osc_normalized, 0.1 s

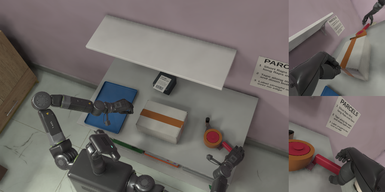R 455 -583 59, 42 1 -91, 83 -41 38, 62, tips 15 8 124, 21 85 125, 4 85 125, -13 85 122, -28 88 110. L 465 47 172, 22 -26 -94, -61 71 -34, 0, tips 15 -44 124, 21 -55 125, 4 -50 125, -13 -51 122, -28 -53 110. Base. Camera -232 -532 1856, 42 28 -86, 37 -92 -11

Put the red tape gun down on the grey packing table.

[0.047, -0.027, -0.008, 0.000, 0.000, 0.000, -0.28, 0.000, 0.000, 0.000, 0.000, 0.000, 0.000, 0.000, 0.000, 0.000, 0.000, 0.000, 0.000, 0.000, 0.000, 0.000, 0.000, 0.000, 0.000, 0.000, 0.000, 0.000, 1.00, 0.000, 0.000, 0.000, 0.000, 0.000, 0.000, 0.000, 0.000, 0.000, 0.000, 0.000, 0.000, 0.000, 0.000, 0.000, 0.000, 0.000, 0.000]
